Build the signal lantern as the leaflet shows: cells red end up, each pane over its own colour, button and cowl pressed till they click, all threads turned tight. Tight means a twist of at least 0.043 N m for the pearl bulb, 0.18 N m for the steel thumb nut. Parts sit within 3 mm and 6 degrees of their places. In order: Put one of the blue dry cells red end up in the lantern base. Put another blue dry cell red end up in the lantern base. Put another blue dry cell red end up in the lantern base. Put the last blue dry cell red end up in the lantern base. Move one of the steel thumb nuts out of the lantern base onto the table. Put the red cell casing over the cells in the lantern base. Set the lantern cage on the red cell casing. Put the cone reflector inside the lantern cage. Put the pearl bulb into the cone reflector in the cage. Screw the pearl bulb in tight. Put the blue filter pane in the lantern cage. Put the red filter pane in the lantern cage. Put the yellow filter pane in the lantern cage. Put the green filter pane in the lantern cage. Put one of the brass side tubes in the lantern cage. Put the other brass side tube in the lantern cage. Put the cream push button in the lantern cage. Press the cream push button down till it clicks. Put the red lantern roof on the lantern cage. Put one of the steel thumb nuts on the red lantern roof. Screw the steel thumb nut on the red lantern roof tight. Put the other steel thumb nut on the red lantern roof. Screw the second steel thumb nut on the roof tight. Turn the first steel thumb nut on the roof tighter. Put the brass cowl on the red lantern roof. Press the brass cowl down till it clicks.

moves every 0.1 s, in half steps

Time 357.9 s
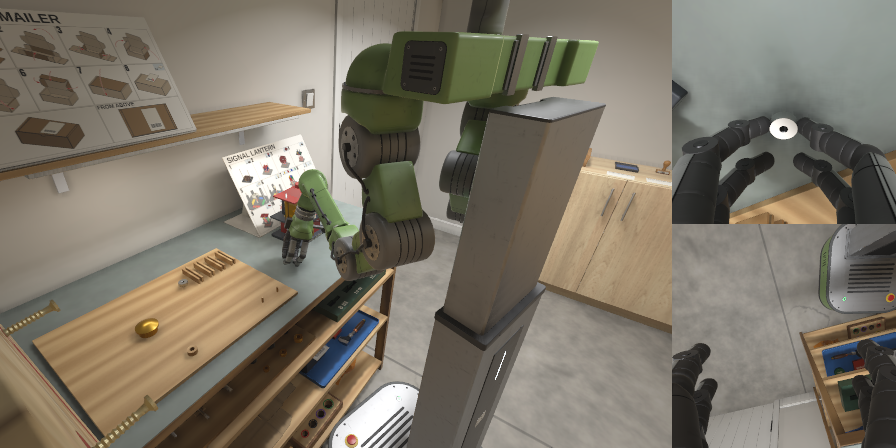C529 R633638523500600500424500435126t518426647i518574647m482574647r482426647e594600461 L470655474472596493525500403023t518519647i518480647m482484647r482516647e518608408

Lm500505500r500495500
Lm500505500r500495500
Li500500501m500505500r500495500
Lm500505500r500495500
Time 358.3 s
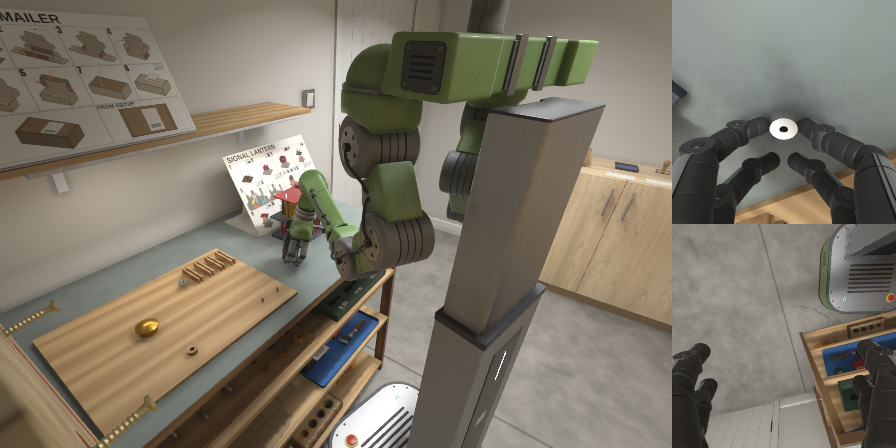C529 R633638523500600500424500435126t518426647i518574647m482574647r482426647e594600461 L470655474472596493525500403024t518519646i518479647m482490647r482511647e518608408

Lm500505500r500495500
Lm500505500r500495500
Lt500495499i500509497m500506497r500493497
Lt500490497i500516494m500512493r500487493
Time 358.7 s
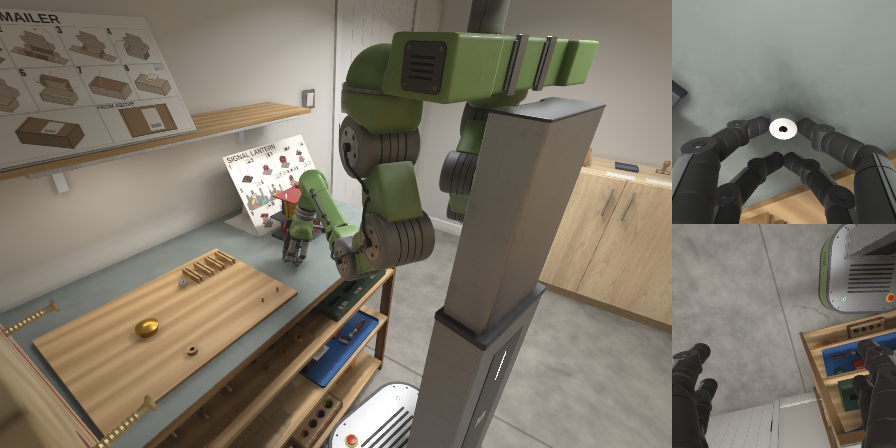C529 R633638523500600500424500435126t518426647i518574647m482574647r482426647e594600461 L470655474472596493525500403023t518519646i518480647m482494647r482507647e518608408

Lm500512493
Lt500489496i500515494m500514493r500487493
Li500515495
Lr500487494
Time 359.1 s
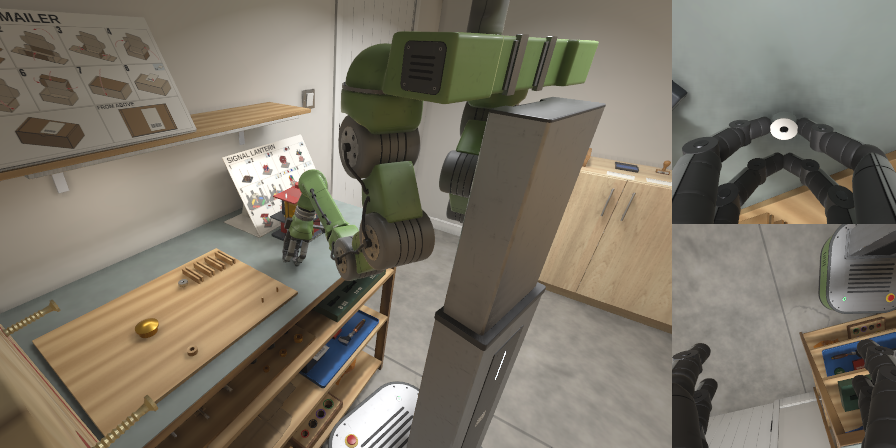C529 R633638523500600500424500435126t518426647i518574647m482574647r482426647e594600461 L470655474472596493525500403020t518517646i518482646m482494646r482505646e518608408

Lt500489496i500516495m500514493r500486493
L502498499i500516494m500515493
L502492499t500488496i500517494r500485493
L502484499t500488495
